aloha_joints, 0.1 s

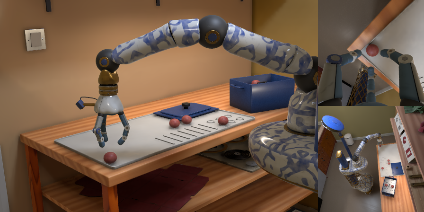R joints -53 59 -18 53 20 68 111, 497 456 82, 0 7 -100, 27 -96 -7, 52, tips 0 -34 146, 30 17 147, -30 17 147. Torso joints 578. Base. Camera -550 1172 505, 72 -65 -25, -67 -74 -4
[-0.925, 1.032, -0.320, 0.928, 0.355, 1.180, 1.929, 0.37, 0.000, -0.034, 0.146, 0.030, 0.017, 0.147, -0.030, 0.017, 0.147, 0.578, 0.000, 0.000, 0.000]

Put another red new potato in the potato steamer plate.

[-0.924, 1.038, -0.318, 0.940, 0.357, 1.161, 1.925, 0.37, 0.000, -0.034, 0.147, 0.029, 0.016, 0.147, -0.029, 0.017, 0.147, 0.578, 0.000, 0.000, 0.000]
